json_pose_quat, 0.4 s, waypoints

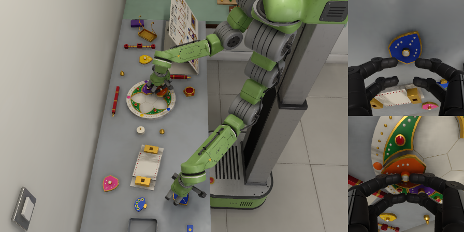R 445 -100 40, 13 -21 -97, 76 65 -4, 10, tips 18 -14 131, 18 12 131, -18 6 129, -18 -7 129. L 337 431 37, 21 -12 -97, 50 87 0, 26, tips 18 21 130, 18 -21 131, -18 -20 131, -18 20 130. Base. Camera 331 933 1269, 2 -58 -82, -100 -4 0
{"right": {"position": [0.445, -0.100, 0.040], "rotation": [0.102, 0.411, 0.903, -0.067], "gripper": 0.010, "thumb": [0.018, -0.014, 0.131], "index": [0.018, 0.012, 0.131], "middle": [-0.018, 0.006, 0.129], "ring": [-0.018, -0.007, 0.129]}, "left": {"position": [0.337, 0.431, 0.037], "rotation": [0.118, 0.257, 0.959, -0.031], "gripper": 0.026, "thumb": [0.018, 0.021, 0.130], "index": [0.018, -0.021, 0.131], "middle": [-0.018, -0.020, 0.131], "ring": [-0.018, 0.020, 0.130]}, "base": [0.000, 0.000, 0.000]}

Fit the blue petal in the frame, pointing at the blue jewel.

{"right": {"position": [0.445, -0.099, 0.033], "rotation": [0.100, 0.409, 0.904, -0.072], "gripper": 0.000, "thumb": [0.018, -0.010, 0.129], "index": [0.018, 0.007, 0.128], "middle": [-0.018, 0.005, 0.129]}, "left": {"position": [0.337, 0.431, 0.013], "rotation": [0.119, 0.255, 0.959, -0.032], "gripper": 0.016, "thumb": [0.018, 0.017, 0.130], "index": [0.018, -0.016, 0.131], "middle": [-0.018, -0.015, 0.131], "ring": [-0.018, 0.015, 0.130]}}
